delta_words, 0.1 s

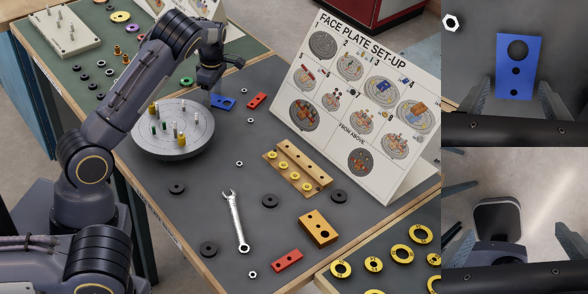R -141 736 331, 0 100 0, -36 0 -93, 110. L -35 1030 1253, 0 100 0, -42 0 -91, 66. Base. Camera 1046, -1 70 71, 100 1 0

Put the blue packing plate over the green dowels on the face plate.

R right 0 tipaway 0 L down 2 near 1 tipaway 0 B500500500
